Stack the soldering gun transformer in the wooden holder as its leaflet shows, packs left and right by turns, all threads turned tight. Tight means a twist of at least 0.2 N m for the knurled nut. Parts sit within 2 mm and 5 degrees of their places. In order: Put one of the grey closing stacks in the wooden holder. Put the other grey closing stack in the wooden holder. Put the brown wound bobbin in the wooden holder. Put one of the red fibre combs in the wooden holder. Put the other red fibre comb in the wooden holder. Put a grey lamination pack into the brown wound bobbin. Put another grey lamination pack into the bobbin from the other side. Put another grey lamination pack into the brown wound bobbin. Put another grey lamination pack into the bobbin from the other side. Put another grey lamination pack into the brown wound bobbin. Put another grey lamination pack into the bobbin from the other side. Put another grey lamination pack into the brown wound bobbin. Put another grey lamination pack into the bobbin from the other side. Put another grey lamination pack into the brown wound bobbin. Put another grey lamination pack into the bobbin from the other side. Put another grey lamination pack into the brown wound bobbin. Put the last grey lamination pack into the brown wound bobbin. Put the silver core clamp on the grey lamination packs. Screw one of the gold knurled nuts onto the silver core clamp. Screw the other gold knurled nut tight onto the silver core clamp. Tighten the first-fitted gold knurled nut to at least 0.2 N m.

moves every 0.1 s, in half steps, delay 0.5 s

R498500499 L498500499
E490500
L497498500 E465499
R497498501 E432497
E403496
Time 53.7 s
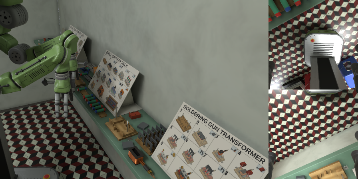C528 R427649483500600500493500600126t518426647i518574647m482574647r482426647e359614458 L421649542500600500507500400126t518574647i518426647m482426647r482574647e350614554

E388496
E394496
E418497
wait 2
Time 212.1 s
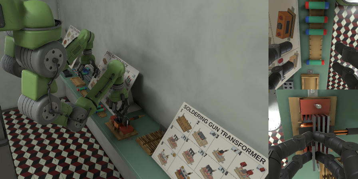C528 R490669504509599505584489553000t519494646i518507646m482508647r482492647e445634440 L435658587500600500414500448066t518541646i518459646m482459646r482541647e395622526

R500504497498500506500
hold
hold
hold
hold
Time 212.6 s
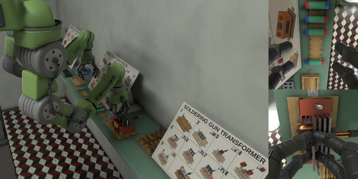C528 R490672504507600505584491553000t519494646i518507646m482508647r482492647e446635440 L435658587500600500414500448066t518541646i518459646m482459646r482541647e395622526

Rr500506498
Rt500500499i500499499m500497498r500504498
Rt500496500i500503500m500502499r500499499
Rt500494501i500506501m500505500r500496500
Rt500494501m500505500r500495500
hold
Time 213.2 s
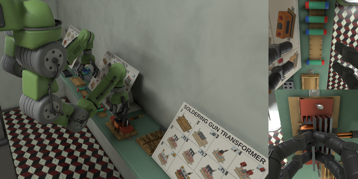C528 R490672504506600504584493553000t519494646i518507646m482508647r482492647e446634440 L435658587500600500414500448066t518541646i518459646m482459646r482541647e395622526

Rr500498500
R500496497i500501500
R504476495
R512454492500500497500
R540450479498502493500
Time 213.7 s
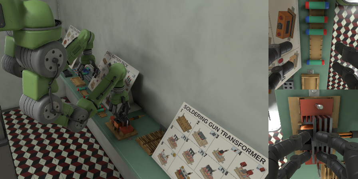C528 R490672504506600504584493553009t519487647i518512647m482513646r482487647e446634440 L435658587500600500414500448066t518541646i518459646m482459646r482541647e395622526

R567458466498502490500
R584474459496502489500
R591486457498502487500
R592494455498502485500
R590498454498502485500
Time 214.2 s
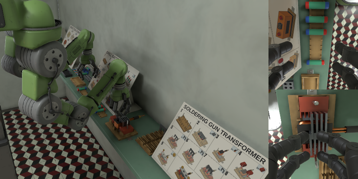C528 R495665502509600504585491553010t519486647i518513647m482514646r482486647e448631441 L435658587500600500414500448066t518541646i518459646m482459646r482541647e395622526

R588500454496502486500
R589500456498502485500
R589504456499502486500
R588512457499502486500
R582528460499502486500
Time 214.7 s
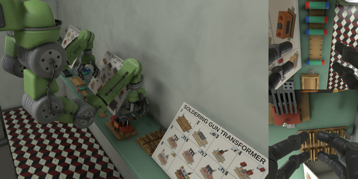C528 R519661491520598501584482551010t519486647i518513647m482514646r482486647e455630441 L435658587500600500414500448066t518541646i518459646m482459646r482541647e395622526

R570546465498500487500e515504489
R544556477498500490500e504506490
R519554490e497512492
R503534497e494512495
R498510499e497504497
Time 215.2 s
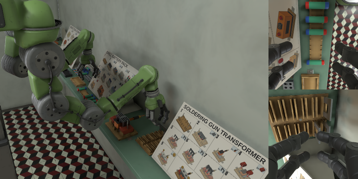C528 R544664479531595499582474550010t519486647i518513647m482514646r482486647e464631440 L435658587500600500414500448066t518541646i518459646m482459646r482541647e395622526

Re498500499
hold
hold
hold
R504512498
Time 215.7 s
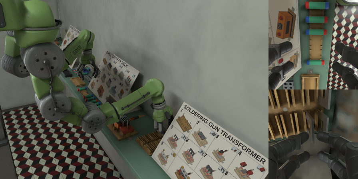C528 R550675476535594498581471550011t519486647i518513647m482514646r482486647e464633438 L435658587500600500414500448066t518541646i518459646m482459646r482541647e395622526

R510524495
R508528494
R504526495t500503500i500497500m500498500r500503500
R501514498t500505500i500495500m500496500r500505500
Rt500505500i500495500m500496500r500505500
R498498499t500505500i500495500m500496500r500505500
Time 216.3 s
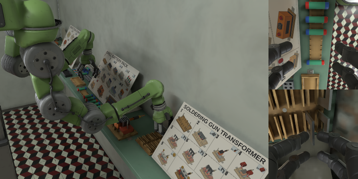C528 R551678476535594498581471551011t519486647i518513647m482514646r482486647e464633438 L435658587500600500414500448066t518541646i518459646m482459646r482541647e395622526

Rt500501500i500499500m500496500r500505500
Rm500496500r500505500
Rt500499499m500495500r500503500
Rt500514494i500480491m500484492r500517491
Rt500526486i500465478m500468479r500533477
